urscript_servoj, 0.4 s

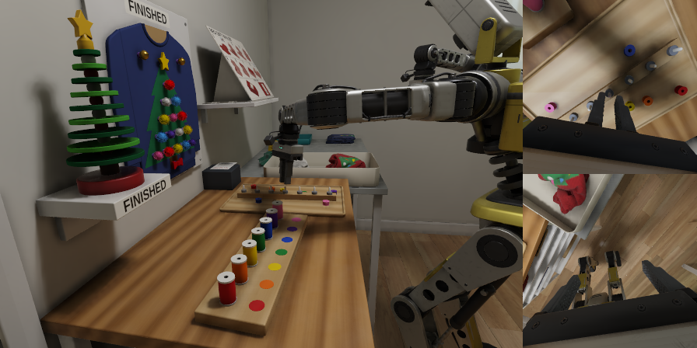R joints 114 48 -85 126 -63 98 -99, 307 -151 245, 0 0 -100, 0 -100 0, 110. L joints 89 67 -96 95 -97 86 -68, 449 398 70, 1 12 -99, 99 -11 0, 18. Torso joints 381. Base. Camera -279 989 356, 80 -54 -27, -58 -82 -5
servoj([1.9962, 0.8306, -1.4914, 2.2044, -1.1035, 1.7097, -1.7232]) # right
rq_move(0) # right
servoj([1.5585, 1.1706, -1.6750, 1.6536, -1.6970, 1.5054, -1.1856]) # left
rq_move(213) # left
set_torso([0.381])
set_base([0.000, 0.000, 0.0000])

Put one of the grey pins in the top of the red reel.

servoj([1.5533, 1.1674, -1.6749, 1.6485, -1.6970, 1.5029, -1.1588]) # left
set_base([0.000, 0.000, 0.0002])
